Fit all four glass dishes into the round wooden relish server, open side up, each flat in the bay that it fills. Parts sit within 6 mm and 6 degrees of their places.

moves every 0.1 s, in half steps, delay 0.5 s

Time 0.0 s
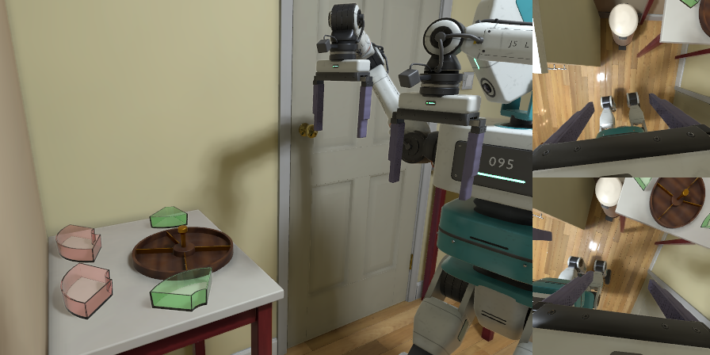C516 R545540486500600500436500577128e576495551 L575556421500600500436500577128e638501381

hold
B501500497
B502500490
B504500479
B506500468
L499500501 B508500459
R500500503 B509499450
B511499442
L500500503 B513499435
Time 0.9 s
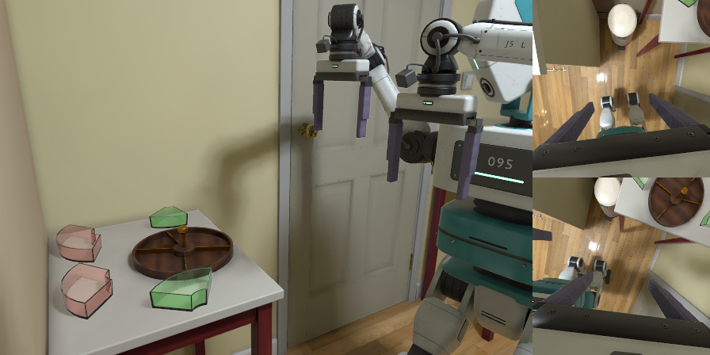C516 R545540488500600500438500578128e577495551 L574556422500600500438500578128e636501381

B514499430
B514499425
B514499422
B515499421
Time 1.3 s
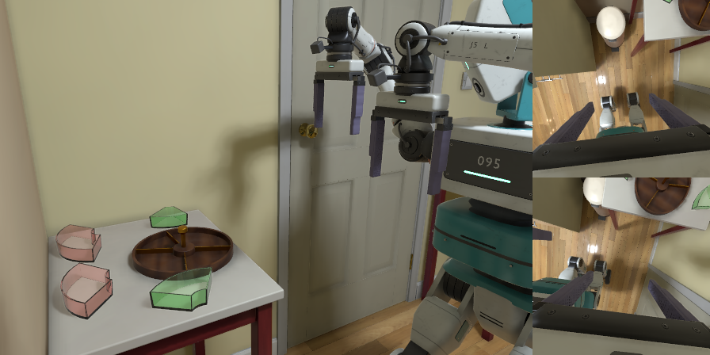C516 R545540500500600500449500586128e585495558 L565556431500600500449500586128e623501382

B515499421
B515499422
B514499424
B514499428
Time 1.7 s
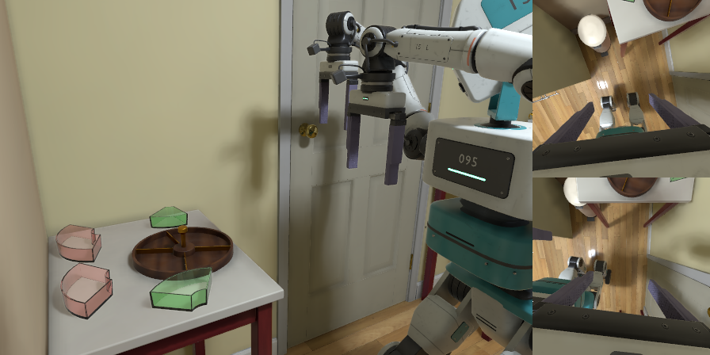C516 R549540520500600500468500595128e600495568 L554556448500600500468500595128e600501387

B513499434
B511500441
B509500449
B508500457
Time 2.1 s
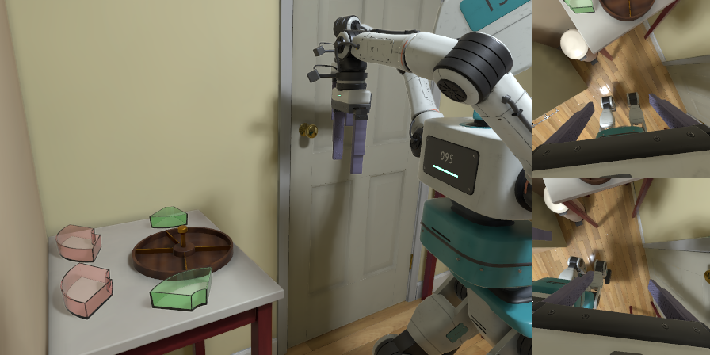C516 R558540540500600500492500600128e619495574 L546556469500600500492500600128e577501399

B507499467
L499500499 B505500477
R499500499 B502500487
B501500498
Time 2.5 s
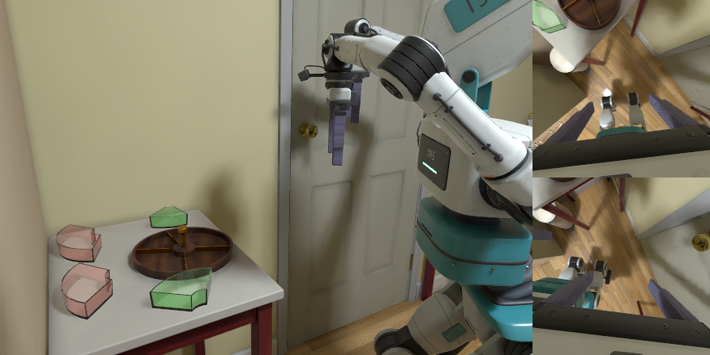C516 R569540554500600500511500599128e636495576 L543556487500600500511500599128e559501413

B504500509
B510500520
B516500530
R496500499 L497502497 B521501540
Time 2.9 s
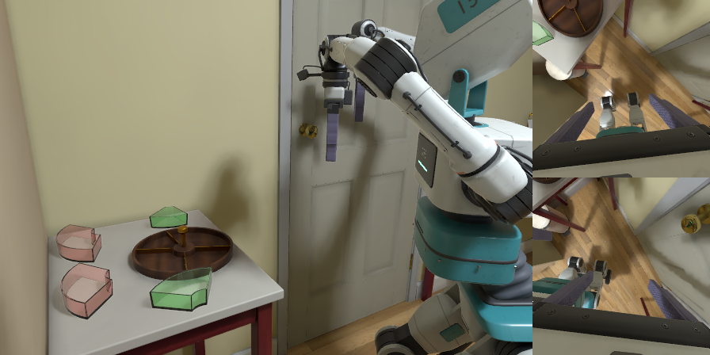C516 R575540560500600500520500598128e645495576 L543556496500600500520500598128e551501422

B525501549
R497500497 B529502558
B532502565
L499500499 B535502570
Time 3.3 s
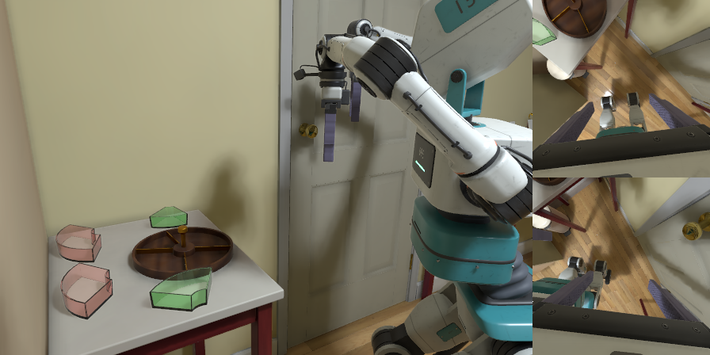C516 R569540558500600500517500599128e640495576 L539556493500600500517500599128e550501420

B537502575
B539503578
R499500499 B540503579
B540503579
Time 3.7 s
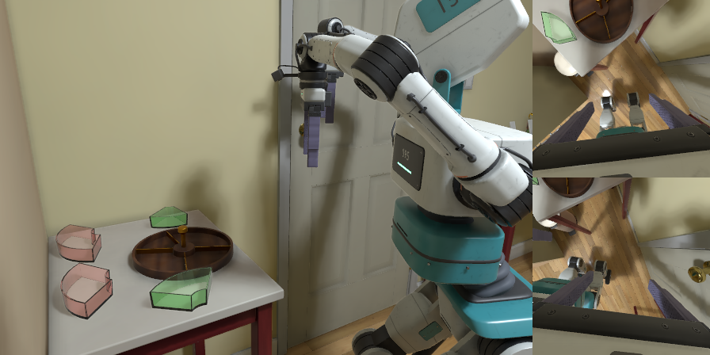C516 R543540549500600500501500600128e614494578 L525556479500600500501500600128e547501410

B538503577
B536503574
B534502569
B532502563
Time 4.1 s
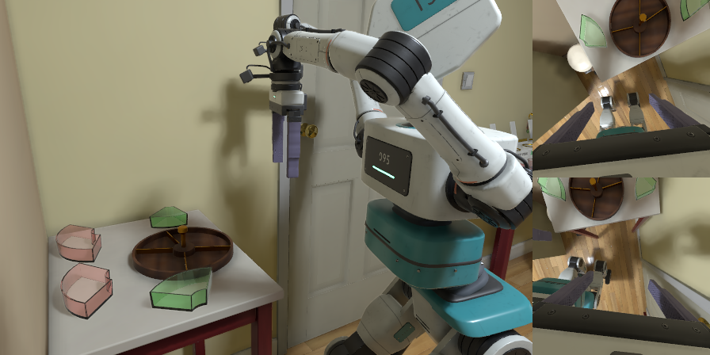C516 R510540528500600500478500598128e573494572 L508556456500600500478500598128e545501394

B528502556
B524501548
L501498501 B519500538
R501500504 B514500528
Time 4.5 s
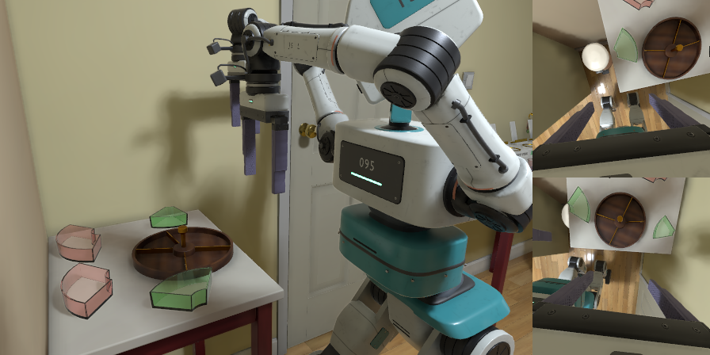C516 R482540500500600500456500590128e533494557 L497556429500600500456500590128e547501377

B509500517
L500500503 B503500507
hold
hold
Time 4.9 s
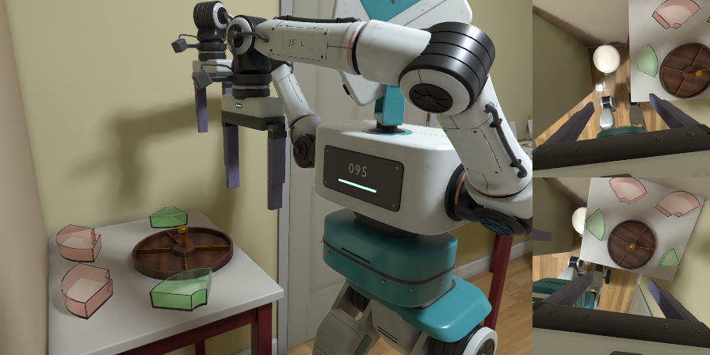C516 R467540476500600500442500582128e506494540 L493556409500600500442500582128e551501366

hold
hold
hold
hold
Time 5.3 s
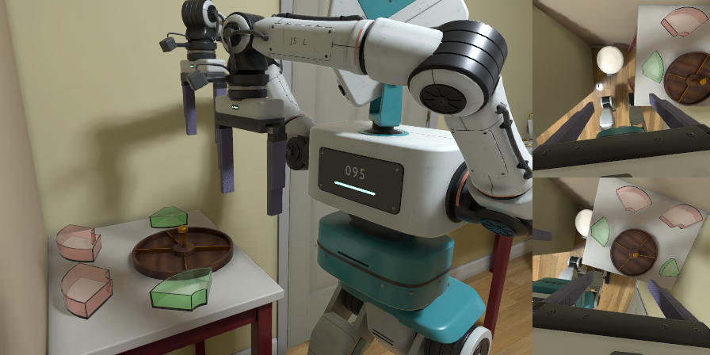C516 R463540470500600500439500579128e497494534 L492556404500600500439500579128e553501362

R499500499
R493502496500502500500
R484504490500506500500
R475510480497512500500e479500484
R463514472497516500500e469502480
R451520467497518500500e462502473
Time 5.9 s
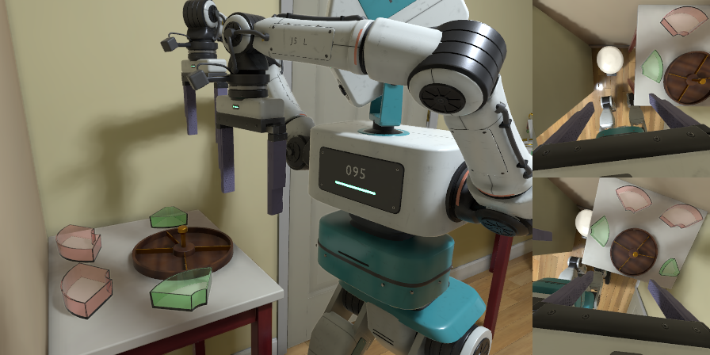C516 R464540471500600500439500579128e498495534 L492556405500600500439500579128e553501363

R441526460497522500500e458504466
R434534456497528500500e452510463
R427544452494530500500e448514459
R422552450494532500500e445520459
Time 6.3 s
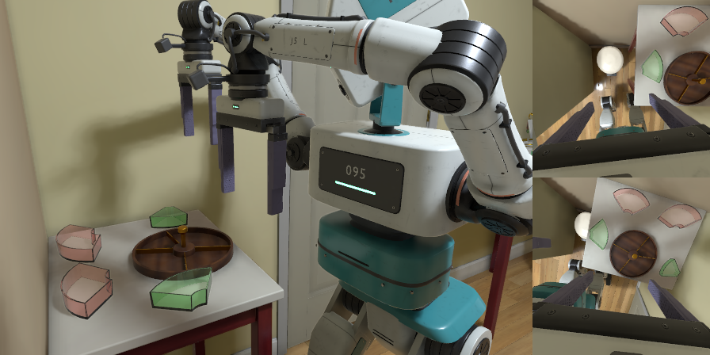C516 R461541468500600499443501582128e495494532 L492556405500600500439500579128e553501363

R420560453497534500500e442526456
R418570454497536500500e442532456
R418578457497538500500e445538459
R421584463497538500500e448544462
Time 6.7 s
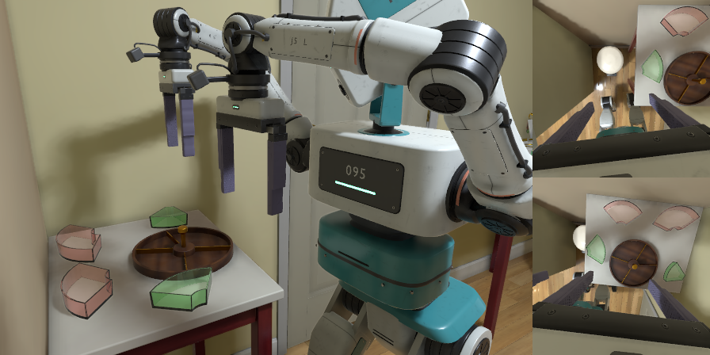C516 R448547460500600498457502590128e486495525 L492556405500600500439500579128e553501363

R425590470497536500500e452548466
R431592479497536500500e456550470
R436590484499534501500e460550474
R445584490500530503500e466548477
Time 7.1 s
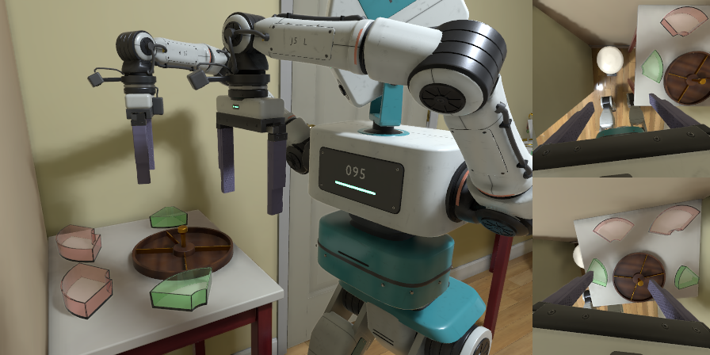C516 R431560450500600495482505598128e473500514 L492556405500600500439500579128e553501363

R455578494500526503500e473542482
R463570500500524500500e477540486
R470556501500520500500e483532489
R479544501501514501500e489524491
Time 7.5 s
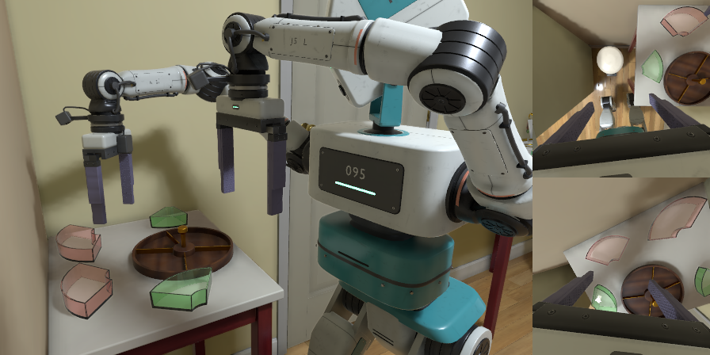C516 R415579443500600494510506599128e462510505 L492556405500600500439500579128e553501363

R487526501500508503500
R494512500
hold
R500500500500500500500
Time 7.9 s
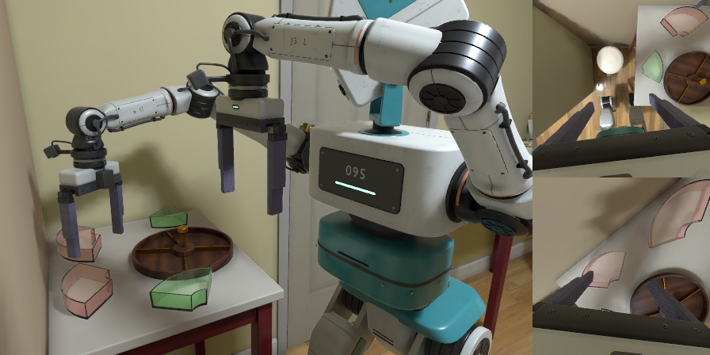C516 R405596442499600495530505595128e456520501 L492556405500600500439500579128e553501363

hold
hold
R500502500500500500460
R500504500500500500460
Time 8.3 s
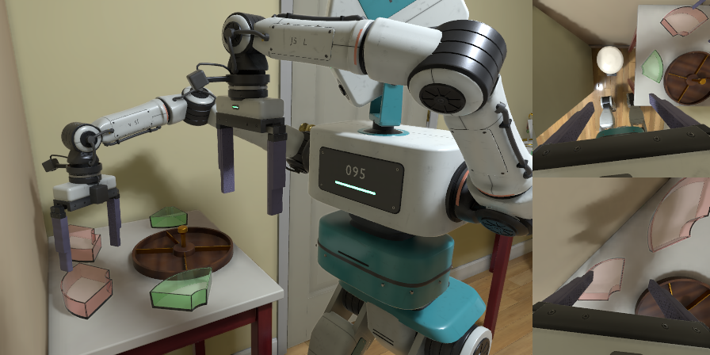C516 R401603442498600495537505593128e454524499 L492556405500600500439500579128e553501363

R499508501500500500460
R499510501
R500512500500500500460
R500512500500500500460
R500514500500500500460
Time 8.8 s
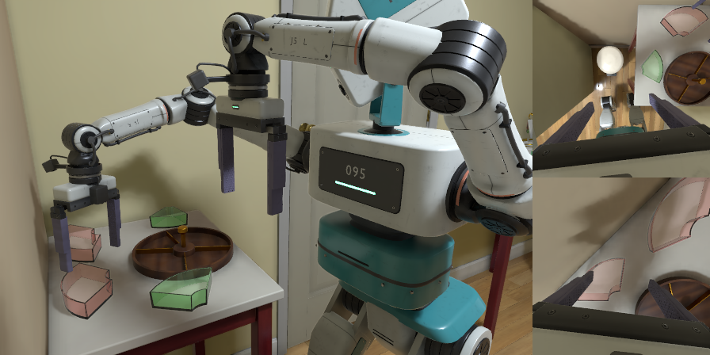C516 R401603442498600495537505593128e454524499 L492556405500600500439500579128e553501363

R500518500500500500465
R500524500
R500528500
R500524500
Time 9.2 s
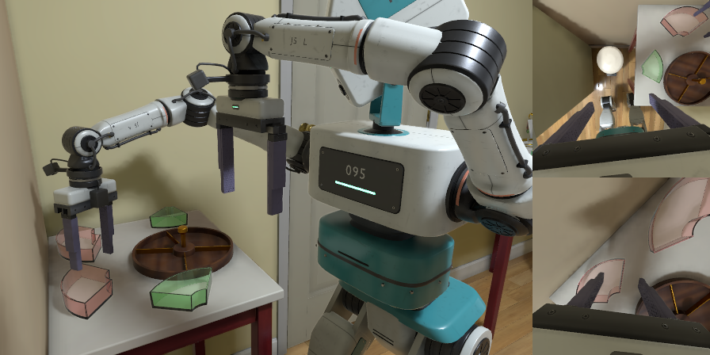C516 R401605442498600495537505593070e454525499 L492556405500600500439500579128e553501363

R500516500
hold
R500502500
R500500500500500500476
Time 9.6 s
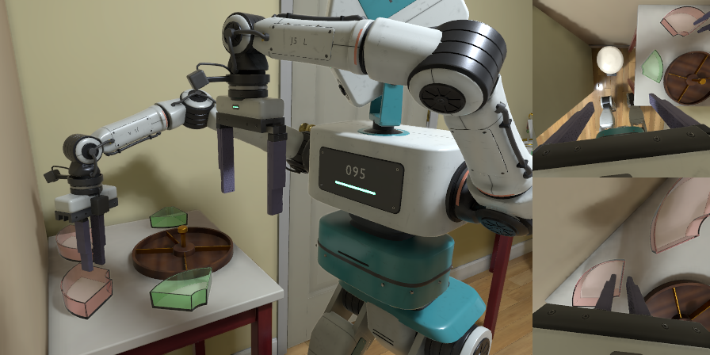C516 R401610442498600495537505593025e453526499 L492556405500600500439500579128e553501363

hold
hold
hold
hold
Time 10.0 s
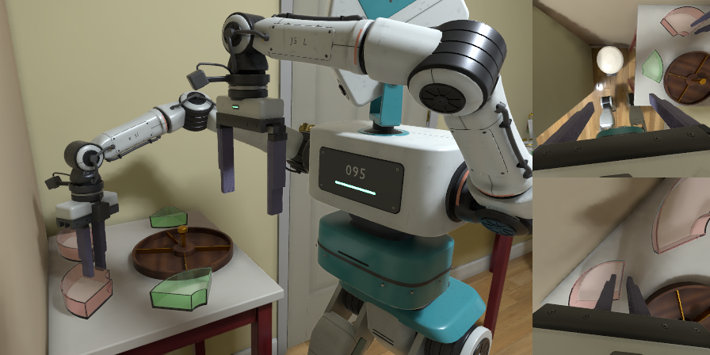C516 R401613442498600495537505593025e453527499 L492556405500600500439500579128e553501363

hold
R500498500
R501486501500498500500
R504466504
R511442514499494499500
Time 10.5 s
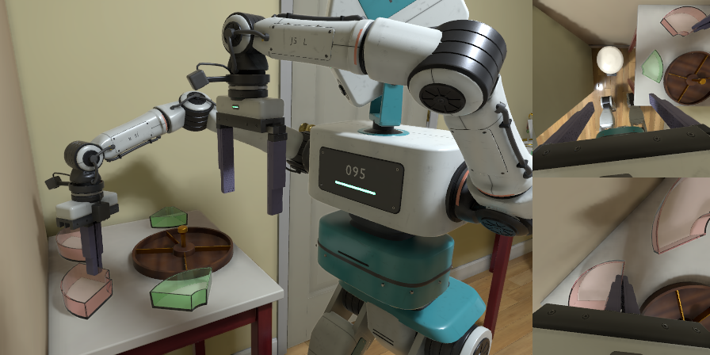C516 R401613442498600495537505593003e453527499 L492556405500600500439500579128e553501363

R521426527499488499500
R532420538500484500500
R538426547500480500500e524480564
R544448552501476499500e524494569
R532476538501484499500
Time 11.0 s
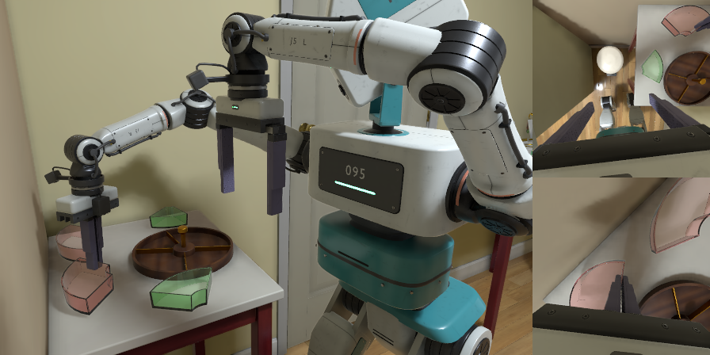C516 R402608443498600495536505593006e453526499 L492556405500600500439500579128e553501363

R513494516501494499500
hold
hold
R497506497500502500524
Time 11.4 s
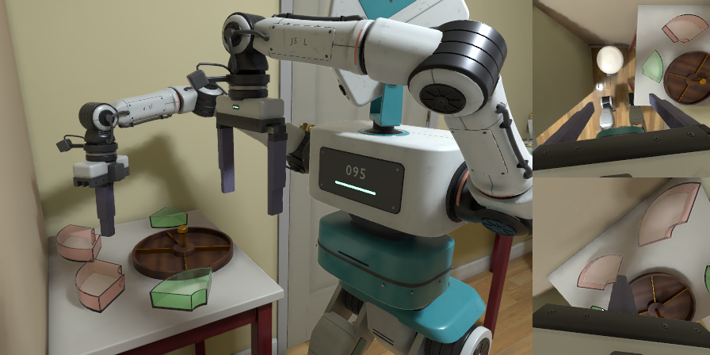C516 R409591452498600494523506597000e458520511 L492556405500600500439500579128e553501363

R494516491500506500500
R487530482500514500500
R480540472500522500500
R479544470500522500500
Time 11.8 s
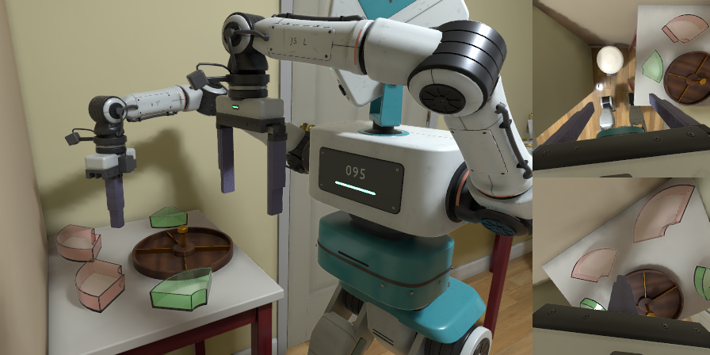C516 R412590455499600495518505598000e460520517 L492556405500600500439500579128e553501363

R482542473500520500500
R487532482499514501500
R493520490499506501500
R497508497
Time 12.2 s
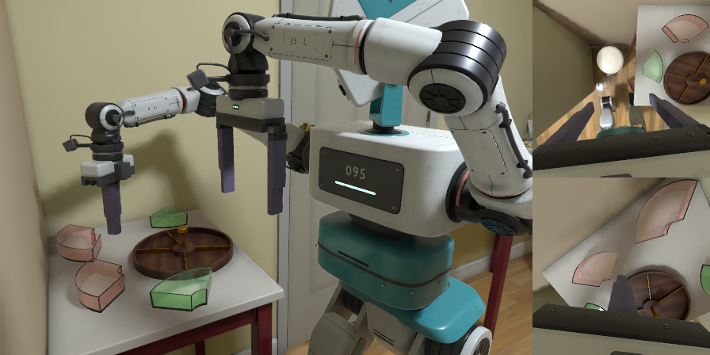C516 R410594453499600495525505597000e459520514 L492556405500600500439500579128e553501363

hold
hold
R500500500
hold
